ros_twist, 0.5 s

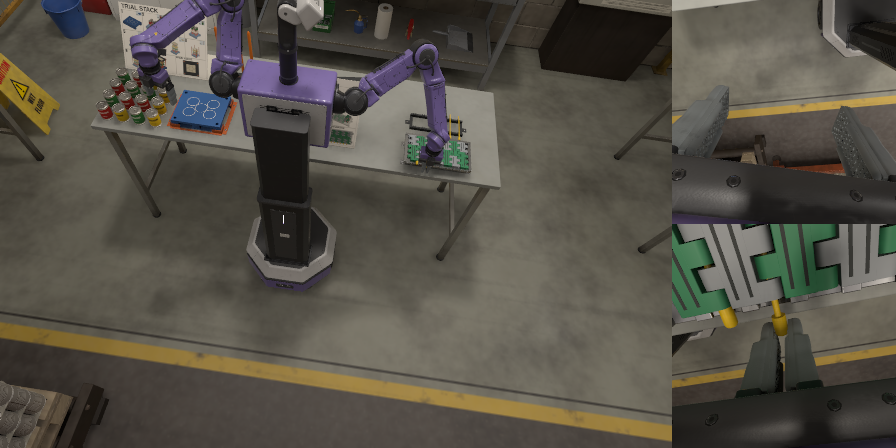R 81 -597 48, 0 0 -100, -2 -100 0, 10. L -7 472 356, 0 0 -100, -29 -96 0, 94. Base. Camera -1134 -247 1525, 51 0 -86, 13 -99 7

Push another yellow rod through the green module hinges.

right_twist: {linear: {x: 0.016, y: 0.000, z: -0.001}, angular: {x: 0.00, y: 0.00, z: 0.00}}
right_gripper: {position: 0.000}
left_twist: {linear: {x: 0.000, y: 0.000, z: 0.000}, angular: {x: 0.00, y: 0.00, z: 0.00}}
left_gripper: {position: 0.094}
cmd_vel: {linear: {x: 0.000, y: 0.000}, angular: {z: 0.000}}
